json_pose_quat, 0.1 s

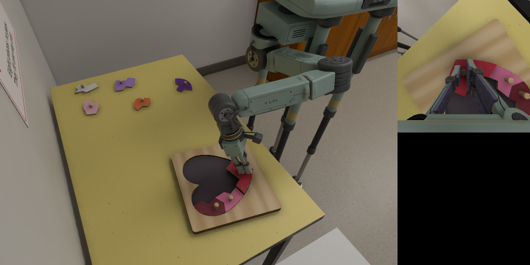R 497 392 63, -30 24 -92, 62 79 0, 12. Base. Camera 846 837 794, -26 -64 -73, -93 36 2
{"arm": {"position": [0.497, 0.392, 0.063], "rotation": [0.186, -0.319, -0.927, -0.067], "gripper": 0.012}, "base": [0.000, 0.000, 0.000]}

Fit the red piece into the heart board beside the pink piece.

{"arm": {"position": [0.496, 0.391, 0.061], "rotation": [0.186, -0.320, -0.926, -0.067], "gripper": 0.000}}
